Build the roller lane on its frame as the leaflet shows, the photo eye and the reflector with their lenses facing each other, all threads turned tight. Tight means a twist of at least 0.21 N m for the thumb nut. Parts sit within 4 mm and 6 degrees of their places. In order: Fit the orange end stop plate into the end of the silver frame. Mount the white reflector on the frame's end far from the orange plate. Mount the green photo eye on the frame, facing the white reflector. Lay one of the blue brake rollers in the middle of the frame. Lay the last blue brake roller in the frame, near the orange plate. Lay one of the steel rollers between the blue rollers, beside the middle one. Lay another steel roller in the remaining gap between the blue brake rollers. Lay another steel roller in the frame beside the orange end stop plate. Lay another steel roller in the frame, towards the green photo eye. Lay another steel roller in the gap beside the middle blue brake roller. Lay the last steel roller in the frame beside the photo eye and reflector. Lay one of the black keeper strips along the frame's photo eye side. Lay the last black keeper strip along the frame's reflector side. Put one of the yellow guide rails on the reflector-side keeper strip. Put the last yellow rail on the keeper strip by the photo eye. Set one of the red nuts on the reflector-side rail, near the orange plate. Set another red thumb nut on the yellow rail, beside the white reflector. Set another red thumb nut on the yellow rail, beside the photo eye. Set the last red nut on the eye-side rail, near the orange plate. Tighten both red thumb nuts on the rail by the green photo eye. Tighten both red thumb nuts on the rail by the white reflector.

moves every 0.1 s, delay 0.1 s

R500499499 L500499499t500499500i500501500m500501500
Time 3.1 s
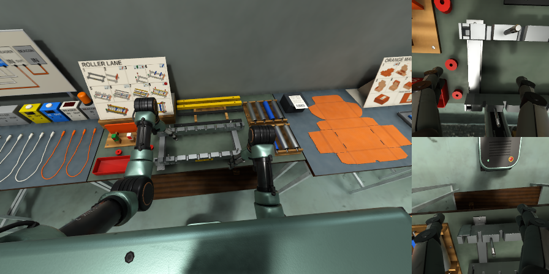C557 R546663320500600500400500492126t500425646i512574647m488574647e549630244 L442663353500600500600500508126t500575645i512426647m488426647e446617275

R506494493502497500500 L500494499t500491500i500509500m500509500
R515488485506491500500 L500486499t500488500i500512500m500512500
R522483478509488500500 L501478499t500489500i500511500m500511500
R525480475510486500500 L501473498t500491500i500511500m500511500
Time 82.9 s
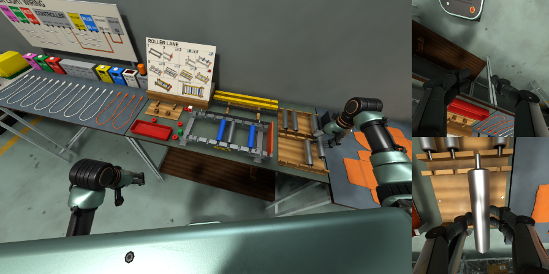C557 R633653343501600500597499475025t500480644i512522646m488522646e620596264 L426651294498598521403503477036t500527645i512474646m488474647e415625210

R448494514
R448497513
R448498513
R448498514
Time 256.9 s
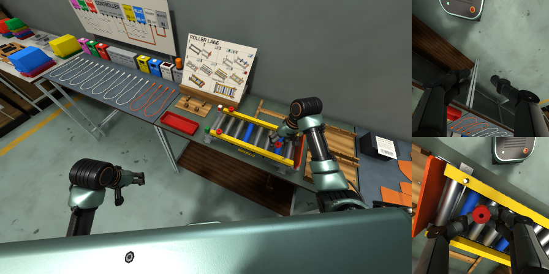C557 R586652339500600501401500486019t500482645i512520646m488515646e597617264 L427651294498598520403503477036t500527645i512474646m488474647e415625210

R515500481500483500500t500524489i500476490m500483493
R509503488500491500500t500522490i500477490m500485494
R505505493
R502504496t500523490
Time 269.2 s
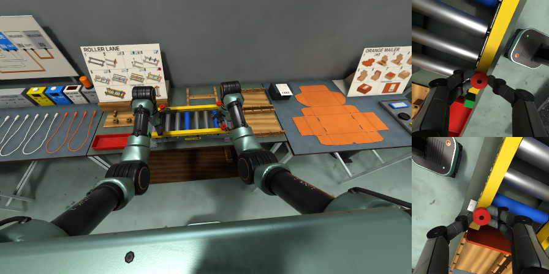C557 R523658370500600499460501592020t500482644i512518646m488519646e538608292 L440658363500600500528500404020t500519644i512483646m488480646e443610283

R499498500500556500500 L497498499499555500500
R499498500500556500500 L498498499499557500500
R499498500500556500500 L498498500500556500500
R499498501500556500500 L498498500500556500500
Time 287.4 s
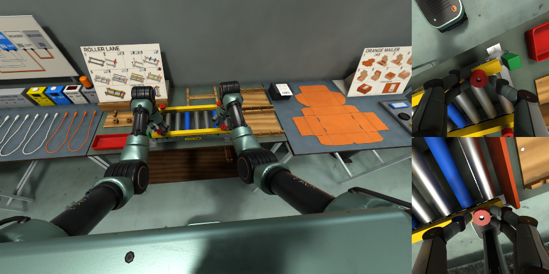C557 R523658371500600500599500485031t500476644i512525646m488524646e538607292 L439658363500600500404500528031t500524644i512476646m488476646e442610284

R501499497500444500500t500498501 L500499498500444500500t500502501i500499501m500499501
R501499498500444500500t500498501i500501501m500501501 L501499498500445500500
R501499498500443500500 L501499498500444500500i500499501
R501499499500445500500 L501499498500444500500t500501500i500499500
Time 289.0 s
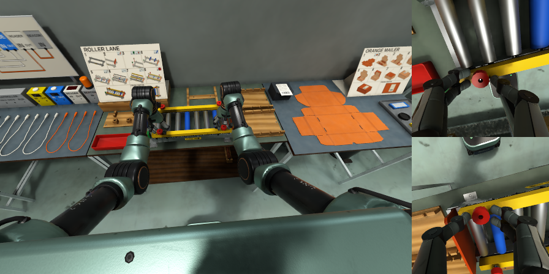C557 R524659370500600500400500500035t500474645i512526647m488526647e538608292 L440658363500600500599500487035t500526645i512475647m488475647e443610284

R500499500500445500500 L500499499500445500500
R500499499500444500500 L500499500500444500500
R500499499500445500500 L500499500500445500500
R500498499500443500500 L500498499500443500500
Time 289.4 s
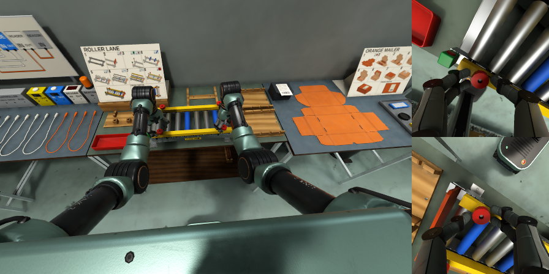C557 R523659371500600500432500427035t500474645i512526647m488526647e538607292 L440659364500600500577500564035t500526645i512475647m488475647e443610284

R499498499500444500500 L500498499500444500500
R499499499500457500500 L500499499500457500500
R500499499500478500500 L500499499500478500500
hold
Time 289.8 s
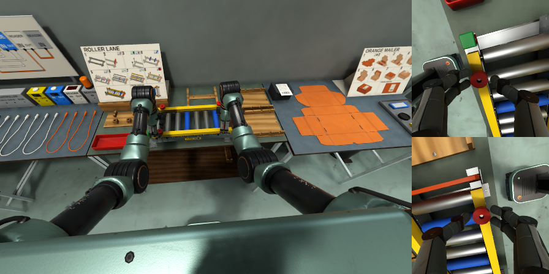C557 R523659371500600500495500400035t500474645i512526647m488526647e538607293 L440658364501600500518500598035t500526645i512475647m488475647e442609284

hold
hold
R501499498501502500500t500504501i500494500m500494500 L500499498500502501500t500496500i500505500m500506500
R501499498501504500500 L500499498500504500500
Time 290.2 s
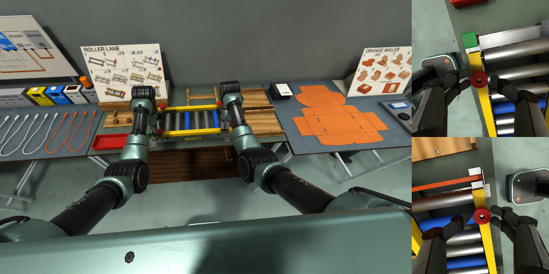C557 R523659371500600500496500400035t500474645i512526647m488526647e538607293 L439658364500600500517500599035t500526645i512475647m488475647e442609284

R500499498500505500500t500504500m500494500 L501499499500505500500t500496500m500506500
R500499499500505500500t500506500i500494500m500499500 L500499499501505500500t500496500i500505500m500505499
R500499500500505500500t500505499i500497499m500496499 L500499499501505500500t500496500i500505500m500501499
R500499499500508500500t500517493i500487495m500486495 L500499499500508500500t500499500i500501500m500502499
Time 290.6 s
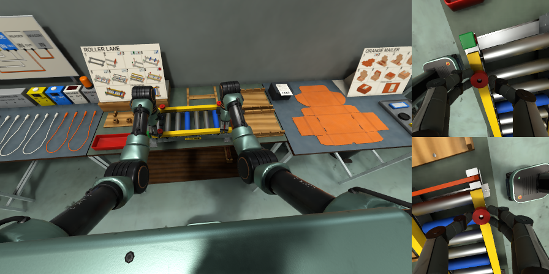C557 R523659371500600500489500401025t500479646i512520647m488522647e538607293 L439659364500600500524500597025t500522645i512480647m488480647e443609284

R500499499500526500500t500527486i500478490m500476490 L501499499500525500500t500487495i500509497m500512496
R500499499500545500500t500530484i500475489m500474489 L501499499500545500500t500475488i500519492m500522492
R501499499500554500500t500530484i500475489m500474489 L501499498500555500500t500467481i500526487m500529487
R500498498501555500500t500531483i500473488m500473488 L501498498500555500500t500468482i500525488
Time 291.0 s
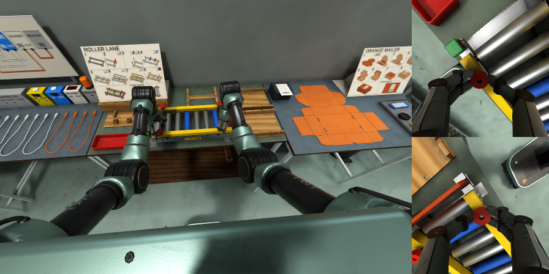C557 R523659371500600500446500416020t500482645i512519646m488519646e538607292 L440659364500600500565500576022t500520645i512482646m488481646e442610284

R500498498501556500500t500531482 L501498498500555500500t500468483i500524489m500528487
R500498498501556500500m500473488 L500498497500556500500
R500498498500556500500 L500498497500556500500
R499498499500556500500 L500498497500557500500
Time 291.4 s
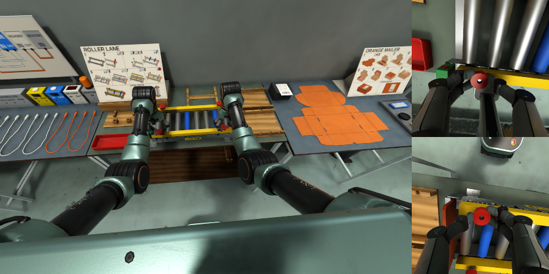C557 R524659370500600500402500481020t500482644i512518646m488519646e538608292 L440659363500600500600500506021t500520644i512483645m488481646e443609284

R499498499500556500500 L499498497500557500500
R499498499501555500500 L499498497500555499500
R499498499501556500500 L498498497500555499500
R499498499500556499500 L498498498500556500500
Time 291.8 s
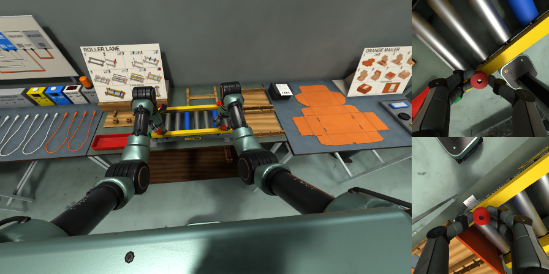C557 R523659370500600500420500560020t500482644i512518646m488519646e538608292 L440659363500600500572500430021t500520644i512483646m488481646e443610284

R499498499500556500500 L498498498500556500500
R499498500500555500500 L497498498500555500500
R499498500500556500500 L497498499500555500500
R499498500500555499500 L497498499500555500500
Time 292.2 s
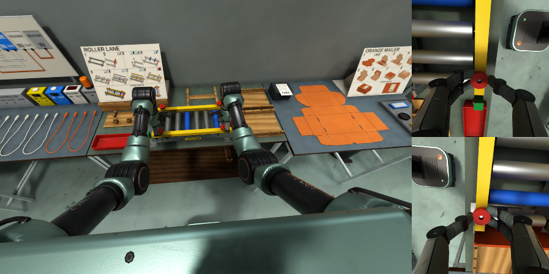C557 R523659370500600499489501599020t500481645i512518646m488518646e538608292 L440659363500600500497500400021t500520644i512483646m488481646e443610283

R499498500500555499500 L497498500500555500500
R499498500501556500500 L497498500500556500500
R499498500501556500500 L497498500500556500500
R499498500500555500500 L498498501500555500500
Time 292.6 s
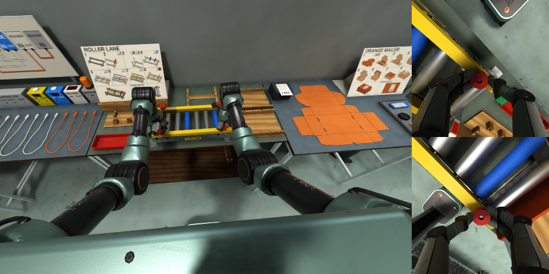C557 R523659370500600500566500575020t500481644i512518646m488519646e538608292 L439659363500600500425500434021t500520644i512483646m488481646e442610284

R500498500500555500500 L498498501500555500500
R500498500500556500500 L498498501501556500500
R500498500500557500500 L499498501501556500500
R500498500500555500500 L499498501501555501500
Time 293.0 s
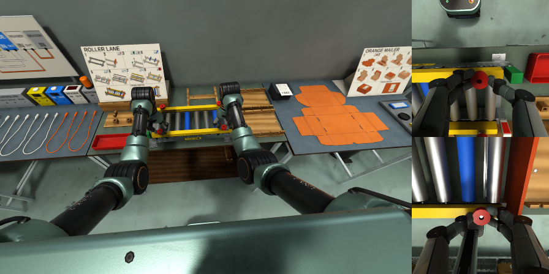C557 R523659370500600500600500503020t500481644i512518646m488519646e538608292 L439659363501600500401501510021t500519644i512483646m488481646e442610284

R500498500500555500500 L500498501501555501500
R500498500500556500500t500529485i500477490m500476490 L500498501500556500500
R501498500500557500500t500526488i500479492m500479492 L500498501500557500500
R501498500500552500500t500529485i500476490m500476490 L501498501501552500500
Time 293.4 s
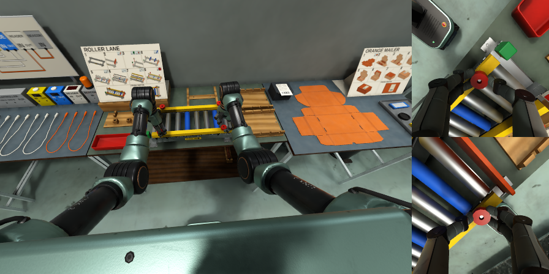C557 R523659371500600500571500430020t500482644i512518646m488519646e538607293 L439659363500600499439501579020t500519644i512483646m488481646e442610284

R500498499501533500500t500531483i500474488m500473488 L501498500501533500500
R500498499501512500500t500529485i500476489m500475489 L501498500500512500500
Rt500524489i500480492m500480492
Rm500479492
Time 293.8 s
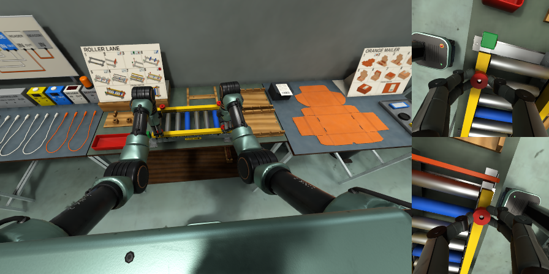C557 R523659371500600500538500407020t500482644i512518646m488519646e538607292 L439659364500600499475501597020t500519644i512483646m488481646e442609284

Rt500520492i500483494m500483494 Lt500476488i500519492m500522491
R500498499500498500500t500507497i500494498m500494498 L501498499501497500500t500491497i500507498m500508498
R500498499500495500500t500499500i500501500m500501500 L501498499501495500500t500501500i500499500m500499500
R500499499500494500500t500498500i500502500m500502500 L501498500501494500500t500502500i500498500m500498500
R500499499500491500500t500497500i500503500m500503500 L500498500500490500500t500503500i500497500m500497500
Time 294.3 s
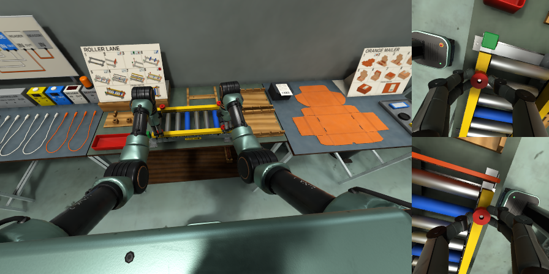C557 R523659371500600500541500409023t500480645i512519647m488520647e538607293 L439659364500600500472500596023t500521645i512482646m488480647e442610284

R500499499500474501500t500496500i500503500m500503500 L500499499500474500500t500503500i500497500m500498500
R500499499500455501500t500495500i500505500m500504500 L500499499500455501500m500498500
R501499498500446500500 L500499498500446501500t500500499
R500499497500446500500i500502500m500502500 L500498498500445500500t500499499i500499499
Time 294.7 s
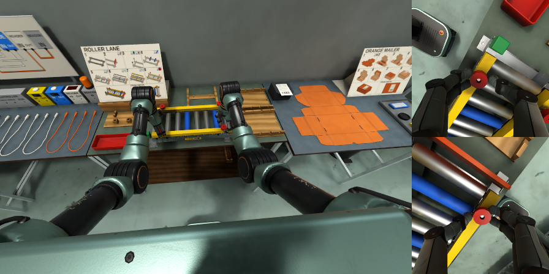C557 R523659371500600500572500431031t500476645i512523647m488524647e538607293 L439659364500600500438500578030t500524645i512478646m488476647e442610284

R500499497500446500500 L500499498500445500500t500499500
R500499498501446500500 L500499498500445500500t500501501i500498500m500499500
R501499498500445500500 L500499498500444500500t500502501
R501499498500444500500 L500499498500444500500
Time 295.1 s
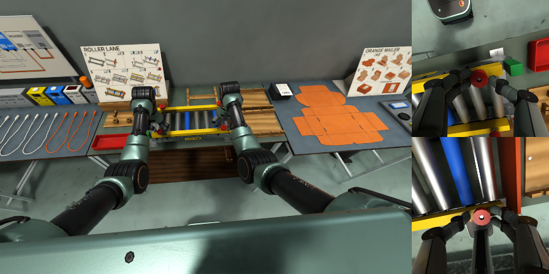C557 R523659371500600500600500502035t500474645i512526647m488526647e538608292 L439659363500600500400500510030t500523644i512477645m488476647e442610284

R501499498500445500500 L500499498500445500500
R501500498500445500500 L501499498500445500500t500502501i500499501
R501499498500445500500 L501499498500445500500
R501499498500444500500 L501499498500444500500
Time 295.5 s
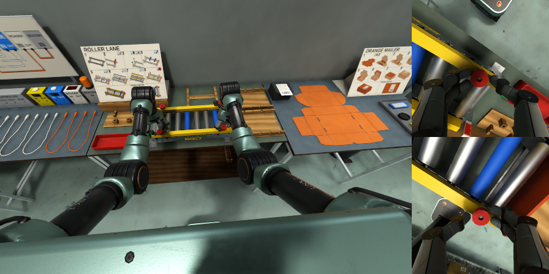C557 R523659370500600500567500574035t500474645i512526647m488526647e538608292 L439659363500600500425500434033t500525645i512476646m488475647e442610284

R501499498500445500500 L501498498500444500500
R501499499500446500500 L501498498500445500500
R501498499500444500500 L501499499500444500500
R501498499500445500500 L501499499500445500500
